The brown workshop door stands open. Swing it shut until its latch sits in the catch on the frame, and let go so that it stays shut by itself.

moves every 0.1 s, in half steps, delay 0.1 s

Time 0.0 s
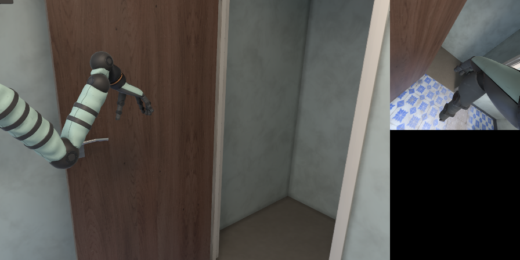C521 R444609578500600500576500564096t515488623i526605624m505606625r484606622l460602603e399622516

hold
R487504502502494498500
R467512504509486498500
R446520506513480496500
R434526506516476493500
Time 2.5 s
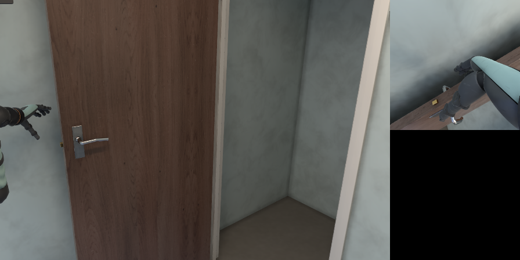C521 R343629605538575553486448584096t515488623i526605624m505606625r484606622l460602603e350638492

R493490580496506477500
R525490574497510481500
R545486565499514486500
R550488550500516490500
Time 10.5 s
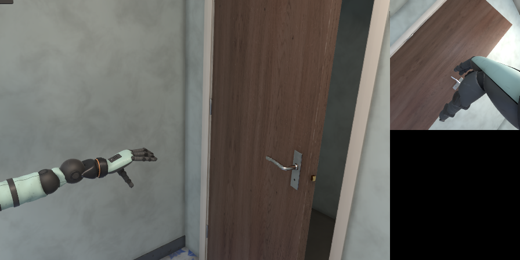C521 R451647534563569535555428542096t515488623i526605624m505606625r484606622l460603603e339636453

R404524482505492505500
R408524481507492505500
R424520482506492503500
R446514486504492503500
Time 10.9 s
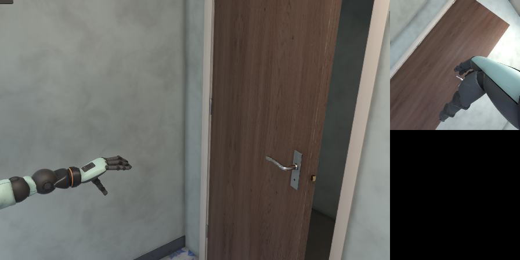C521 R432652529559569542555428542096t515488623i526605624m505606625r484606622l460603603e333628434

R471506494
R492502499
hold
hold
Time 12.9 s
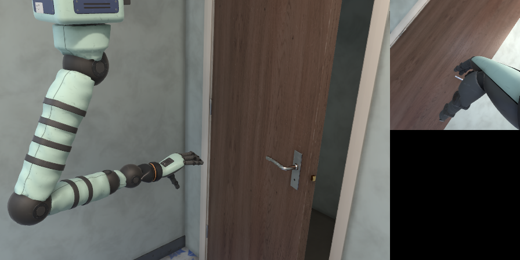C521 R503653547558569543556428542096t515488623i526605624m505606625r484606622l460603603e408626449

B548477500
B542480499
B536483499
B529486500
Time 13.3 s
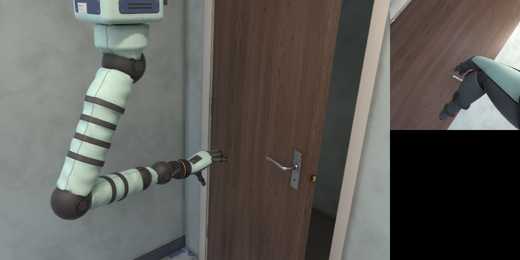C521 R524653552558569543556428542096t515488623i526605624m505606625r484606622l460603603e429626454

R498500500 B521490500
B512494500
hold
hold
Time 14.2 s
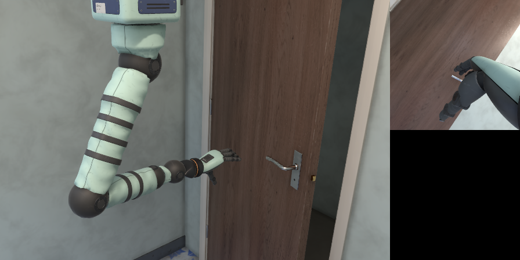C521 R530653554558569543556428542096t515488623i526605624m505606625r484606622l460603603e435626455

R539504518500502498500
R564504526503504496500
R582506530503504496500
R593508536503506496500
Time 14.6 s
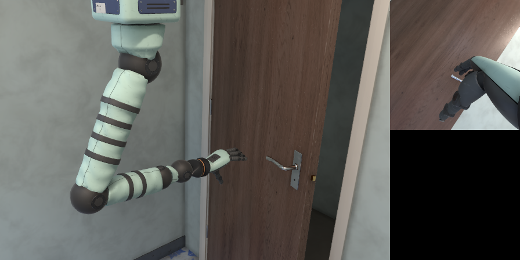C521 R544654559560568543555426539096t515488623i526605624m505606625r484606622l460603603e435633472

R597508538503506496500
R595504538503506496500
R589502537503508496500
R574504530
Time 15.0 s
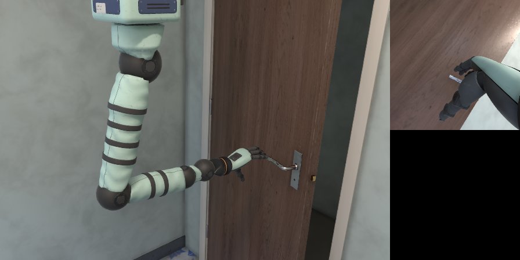C521 R565655567564565541555424535096t515488623i526605624m505606625r484606622l460603603e451640487

R558506527500502498500
R545514519
R537520517
R528528511
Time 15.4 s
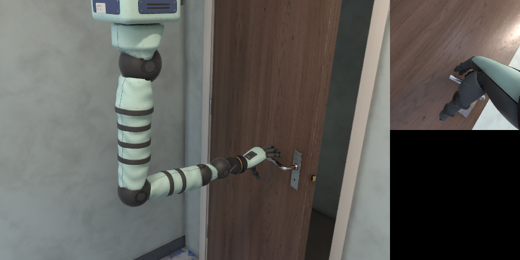C521 R576658573565564540555424534096t515488623i526605624m505606625r484606622l460603603e461641494

R521532508
R516536501489500496500
R519536497478500490500r500501500
R525538497470502486500l500499501
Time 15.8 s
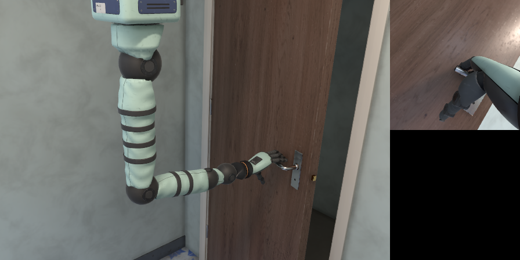C521 R580664573567564537552424538096t515488623i526608624m505606625r484606622l460603603e465641497

R533538496468502486500
R543538496468502486500i500497501
R551538497468502486500
R557536498468500484500i500497501
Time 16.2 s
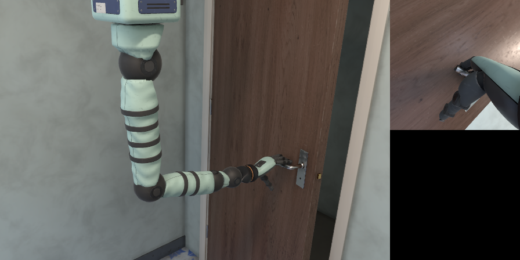C521 R589670573576562522543428555096t515488623i526607624m505605625r484607622l460604602e472641501

R561536499471500482500i500497501m500502500l501497502
R569534501471498482500
R573532503470494484500
R576528508478492488500i500497501l501496502
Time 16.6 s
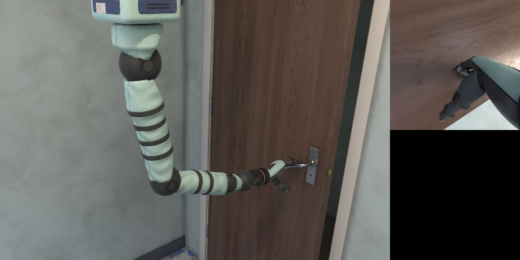C521 R603674574584553511531436571096t515488623i526606624m505605625r484607622l460603602e487638508

R572524516483490491500i500496501m500502500
R564518518491492496500
R550514515496492501500l501495503
R533514510500494502500i500496502l501496502
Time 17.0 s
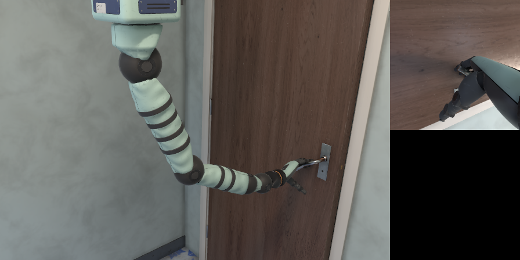C521 R618675580587548512521442579096t515488623i526606624m505607625r484607622l460602603e504631515

R522514502500496502500i500495502
R515516497l501496502
R513516494500498502500i499494501m500503500
R515516497
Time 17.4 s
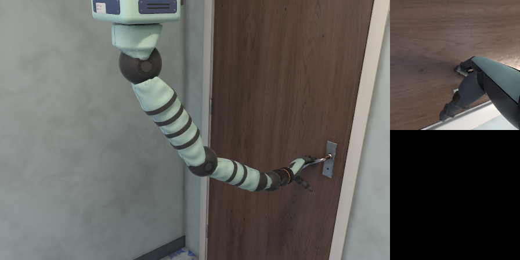C521 R623675583587547515518442580096t515488623i526603625m505605625r484607622l460601604e511627517

R517516497501498504500i500496501
R517516497i500497501m500505501l500498501
Ri500496501
Rm500507500
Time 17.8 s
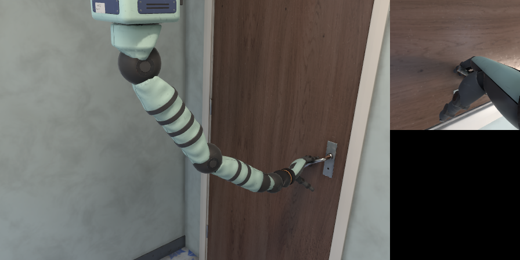C521 R623675584587545518515441579096t515488623i525600625m505603625r484606622l460601604e514625517

Ri500495501m500508500
R513514496498504510500i500495501m500509500l500498501
R505506505507504518500i499495502
R495496513518504524500i499495502m500510500
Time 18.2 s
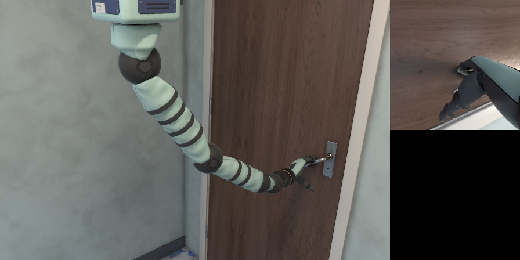C521 R623675584587547518516440578096t515488623i525597626m505603625r484606622l460602603e512626517

R489486516523502527500m500512499
R487478516527500527500m500514498l500499501
R487476516528500526500i500496500m500516497
R487472514528500526500i500497500m500516497
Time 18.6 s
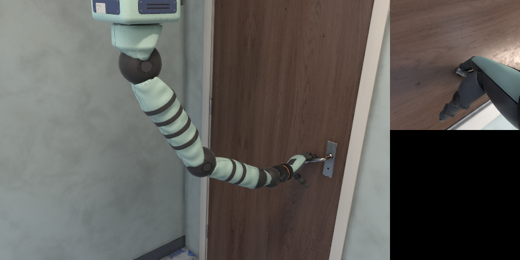C521 R619671588577557527529430566096t515488623i525597627m505601627r484606622l461600604e507630517

R486470510526500523500i500498500m500517496l500501500
R486470508525500519500
R491476506521500516500m500514496l500501499
R495480505516498513500m500510497
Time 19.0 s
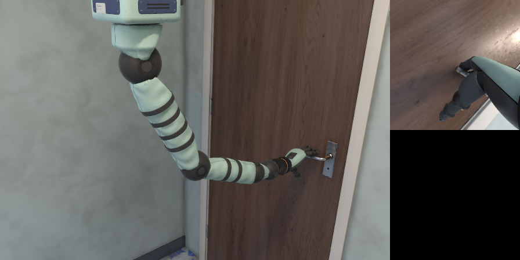C521 R616665590568563538541425552096t515488623i525597626m505610625r484606622l461600604e503632515

R495478503511498508500i500497501m500508498
R494474497509500506500i500496501m500507498
R475466481509500506500m500504499
R454460463509500508500i501507499m500496501
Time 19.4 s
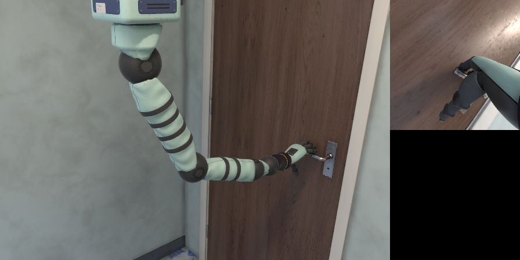C521 R614659590563564544546424545096t515488623i525594627m505617623r484606622l461599605e499634513

R431472446507500507500i501511498m500491502
R422482439506500503500i501509498m500491502
R419490434506500503500
R422492437i500502499
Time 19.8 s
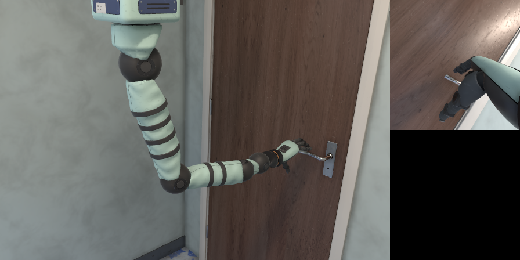C521 R599653578561564547549424542096t515488623i526604625m505608625r484606622l461599605e480640503

R436494449502498500500
R454496465502498500500
R477498481502500500500
hold
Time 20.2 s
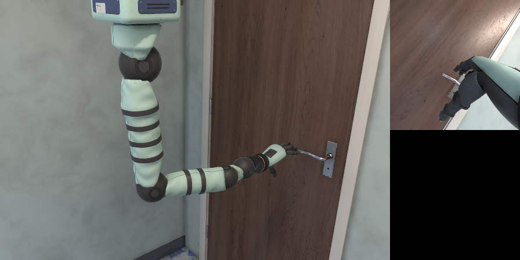C521 R586652568560564548550423541096t515488623i526605624m505607625r484606622l461599605e469641498

hold
hold
hold
hold
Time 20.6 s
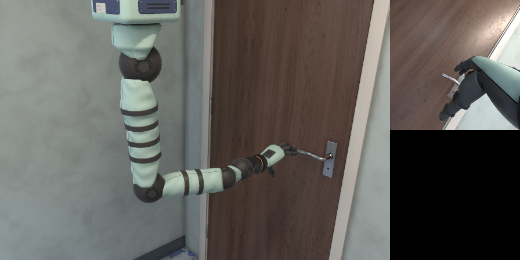C521 R586652568560564548550423540096t515488623i526605624m505607625r484606622l461599605e469641498

hold
hold
hold
hold
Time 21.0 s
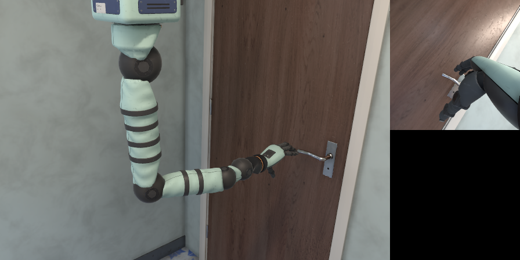C521 R586652568560564548550423540096t515488623i526605624m505607625r484606622l461599605e469641498

hold
hold
hold
hold
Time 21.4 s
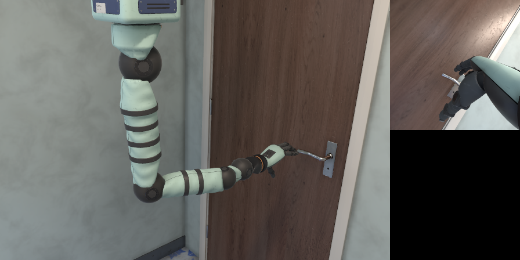C521 R586652568560564548550423540096t515488623i526605624m505607625r484606622l461599605e469641498

done
